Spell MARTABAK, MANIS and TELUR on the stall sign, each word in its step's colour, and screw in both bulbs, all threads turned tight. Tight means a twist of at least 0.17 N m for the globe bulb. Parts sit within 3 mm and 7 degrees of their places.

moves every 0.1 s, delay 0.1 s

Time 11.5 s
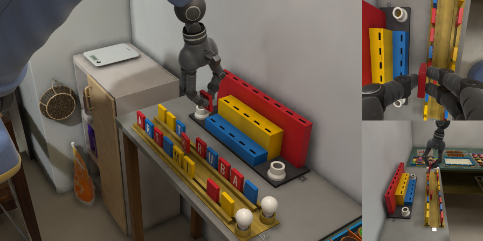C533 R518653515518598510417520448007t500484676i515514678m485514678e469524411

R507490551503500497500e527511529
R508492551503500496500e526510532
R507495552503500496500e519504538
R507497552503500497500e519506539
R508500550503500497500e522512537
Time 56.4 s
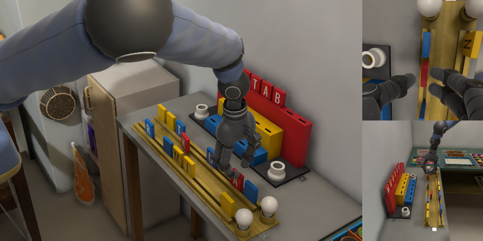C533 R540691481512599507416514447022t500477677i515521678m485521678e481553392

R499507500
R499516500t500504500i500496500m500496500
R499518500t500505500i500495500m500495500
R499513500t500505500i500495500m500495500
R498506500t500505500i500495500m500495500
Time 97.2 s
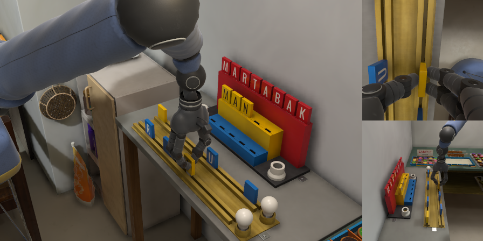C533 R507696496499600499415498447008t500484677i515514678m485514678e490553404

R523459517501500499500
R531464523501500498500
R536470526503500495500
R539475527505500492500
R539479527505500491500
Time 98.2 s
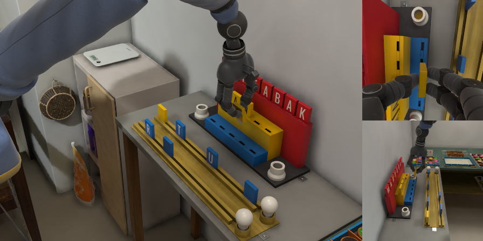C533 R545668522515599509416517448007t500484676i515514678m485514678e489540423

R522508514
R511506507
R503503502
hold
hold
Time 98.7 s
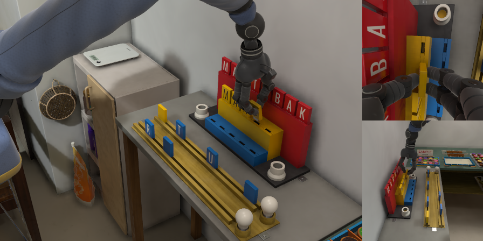C533 R557672530516598510417518448007t500484676i515514678m485514678e494541432

hold
R500505502
R501510503500499499500
R501509502501499497500
R500503501503500495500
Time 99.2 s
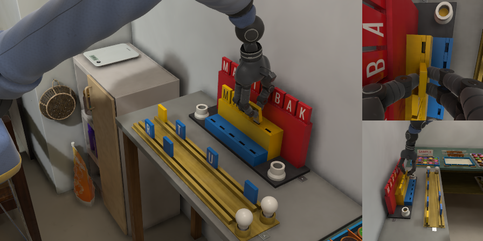C533 R557675530516598510417519447007t500484676i515514678m485514678e495543434

R500501501505500493500
R500501501506500492500
R501503501505500493500
R501504501503500494500i500495499
R500501502502500496500
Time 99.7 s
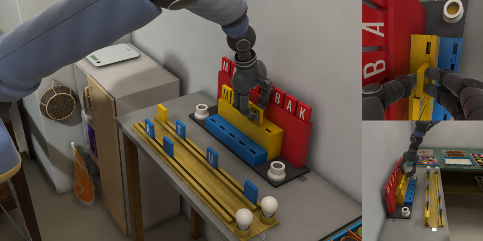C533 R558678531527595517420532449008t500483677i515513677m485513677e495546426

hold
hold
R500499501500500500500t500508497i500497500m500496500
R500498501t500503499i500499500m500499500
Rt500499500i500501500m500501500
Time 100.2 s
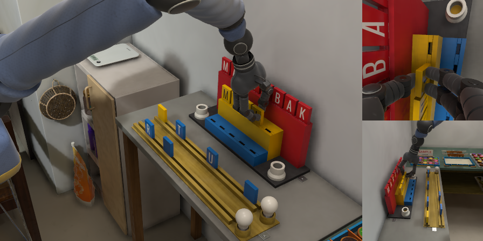C533 R559678531530594518421535450008t500482677i515513677m485513677e495547425

R499497500t500498500i500502500m500502500
R499496500t500497500i500503500m500503500
R499495500t500497499i500504500m500504500
R498489500
R496482501
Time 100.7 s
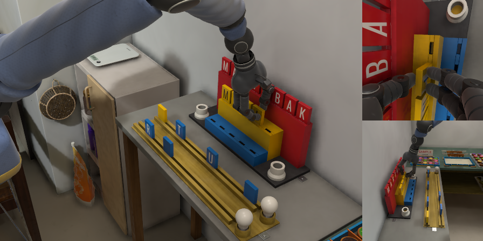C533 R559677531530594519421535450016t500478678i515517677m485517677e495547425

R484476507i500502501m500502501
R471474514t500501500
R460481519
R454492523499500502500i500501500m500501500
R452500524497500505500
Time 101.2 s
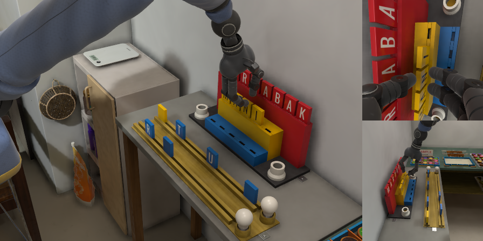C533 R548667537530593519421536450019t500478677i515519678m485519678e490539426

R453503525495500508500e504492534
R453505525494500510500e513506531
R453508525494499511500e516511531
R454511524494499511500e518516532
R454512524494500510500e518517534
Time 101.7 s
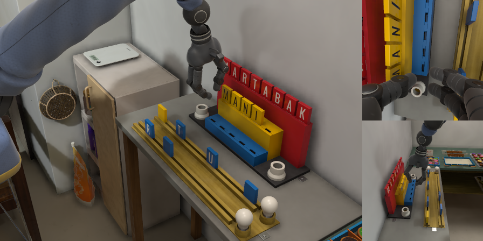C533 R521669551517598510417520447019t500478677i515520678m485520678e493536444

R455514524494500510500e520522535
R455516524495500510500e516519537
R456520523496500507500e516522534
R458522522498500504500e517527531
R465525518e514523527
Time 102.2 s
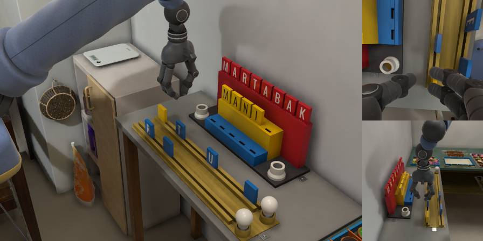C533 R496679564501600500416501446019t500478677i515520678m485520678e501545464

R473525513
R483520507
R492513503
R497506500
hold
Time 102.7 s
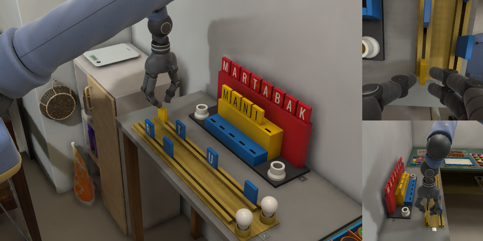C533 R484691570499600499416499446019t500478677i515520678m485520678e505552476

hold
hold
R499507501
R499516501501501500500t500505500i500496500m500496500
R500518500t500506500i500495500m500495500
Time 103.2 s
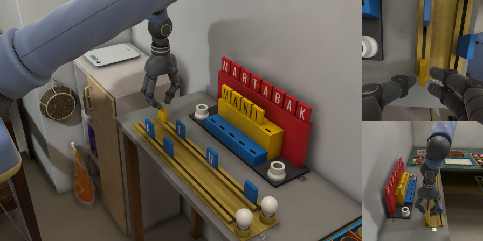C533 R484693570499600499416499446019t500478677i515520678m485520678e506553477

R499515499t500506499m500495500
Rt500506500i500495500m500495500
R498498500t500501500i500499500m500499500
R498490500t500503499i500498499m500497499e501501496
R500483498t500507497i500495498m500495498e499497491
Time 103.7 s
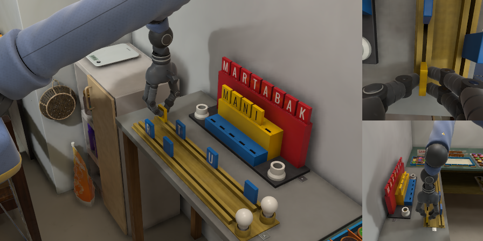C533 R484699570499600500415499447009t500484678i515516679m485516679e507556478

R509473490500505499500t500509496i500493497m500493497e497492477
R519466480500513499500e497492463
R526467471501528499500t500509496i500493497m500492497e499497453
R531471467501543498500e501503450
R533474466502551498500i500493498e500508451
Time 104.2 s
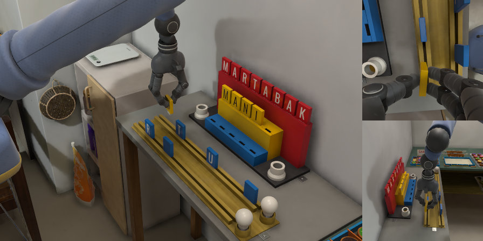C533 R492685562500600501405501468007t500486676i515515678m485515678e506552462

R534476467502555499500e499510452
R535478467503556499500e499513454
R536479467503556498500e499515456
R538480467504555499500e498517459
R539482467505555500500e497518461
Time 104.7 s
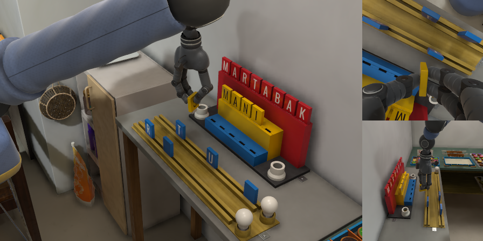C533 R512672543505600505424501565007t500486676i515515678m485515678e505558434

R541484468505556500500e497519465
R542486469505556500500e498520470
R544490471506555500500e499521474
R546493473507555500500e498516478
R547499477507553501500e493497488
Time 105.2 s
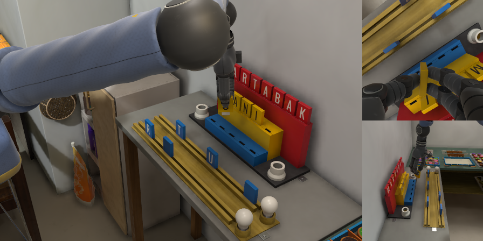C533 R536665526510599508520491598007t500486676i515515678m485515678e503569414

R547504484507549501500e489477500
R543510492505537500500e493474512
R536514499503522499500e501487516
R524514503502510499500e505498513
R514510504e505503509
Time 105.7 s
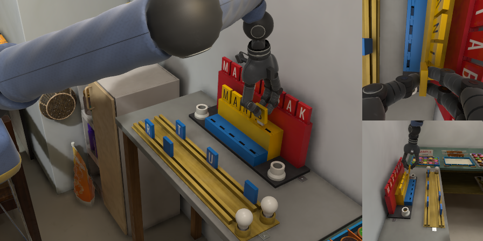C533 R560669519514599509582484555007t500486676i515515678m485515678e500561415

R505503502500501498500
hold
R498498500
hold
R499500500
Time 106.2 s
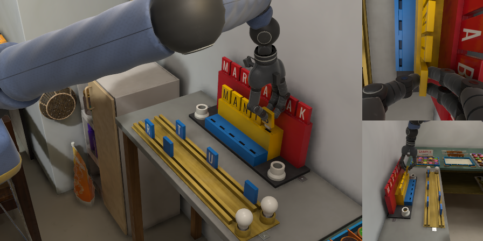C533 R564672519515598509584483552007t500486676i515515678m485515678e501561418

R499504500501499499500
R499508500502498498500
R500508500504498494500
R501506501506499490500
R500505501506500490500
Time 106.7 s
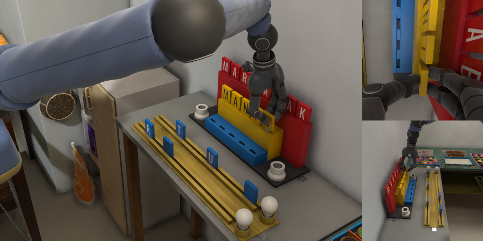C533 R565676520519597512582477553007t500486676i515515678m485515678e501565414

R499504501506500492500t500507498i500491497
R499502502504500495500
R500500501
hold
hold
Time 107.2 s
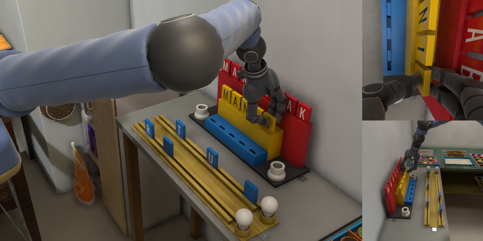C533 R565678520530593520578464551007t500487676i515516679m485516679e500572405

Rt500505499i500492497m500492497
R499498500t500502500i500497499m500497499
Rt500499500i500501500m500501500
R499497501t500498500i500502500m500502500
R499496500t500497500i500503500m500503500
R498495500t500496500i500504500m500504500
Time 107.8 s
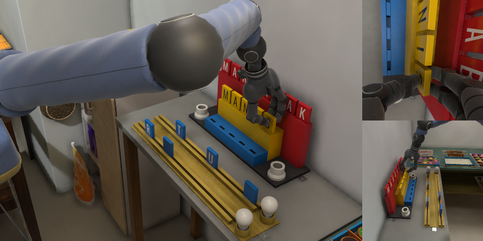C533 R566678520530593520578464551011t500485676i515518680m485518679e500572405

R498490500t500494500i500503499m500503499
R496483501499499500500t500496500i500501499m500501499
R486476504496492499500i500499499
R475473509493483498500
R467481512489470497500m500499500
